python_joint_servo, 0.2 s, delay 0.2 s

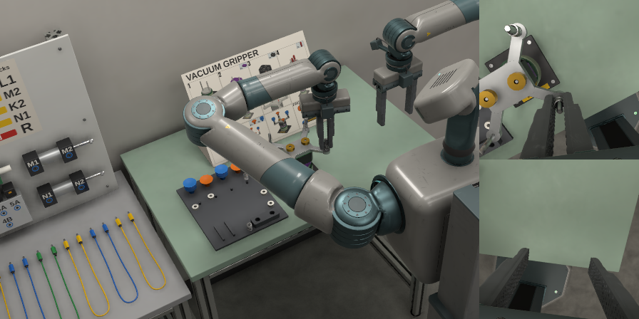R joints 117 32 -96 124 -66 85 -95, 445 -101 178, 0 0 -100, 9 -100 0, 84. L joints 104 33 -87 123 106 -93 -106, 468 106 142, 0 0 -100, -29 -96 0, 12. Torso joints 617. Base. Camera -773 725 1355, 71 -21 -67, -37 -92 -11
right.servo_j([2.051, 0.556, -1.671, 2.162, -1.147, 1.478, -1.662])
right.gripper.move(0.084)
left.servo_j([1.822, 0.568, -1.514, 2.139, 1.850, -1.617, -1.847])
left.gripper.move(0.012)
torso.move(0.617)
base.move(0.000, 0.000, 0.000)

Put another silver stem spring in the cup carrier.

left.servo_j([1.817, 0.571, -1.516, 2.140, 1.847, -1.616, -1.851])
left.gripper.move(0.027)
